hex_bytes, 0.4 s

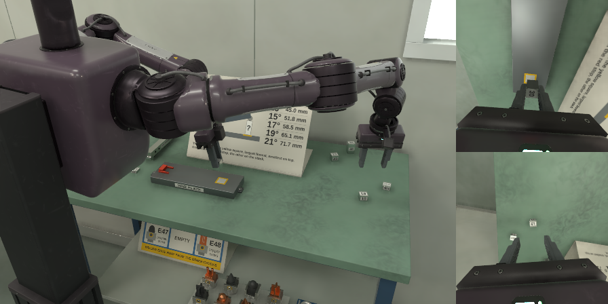R 388 602 962, 2 98 21, -100 0 8, 50. L -53 652 1071, 20 98 -7, 33 0 94, 23. Camera 744, -1 50 87, 100 3 0

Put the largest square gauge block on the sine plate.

7FC8037FE8008008008B27787BC82080580683CFF6
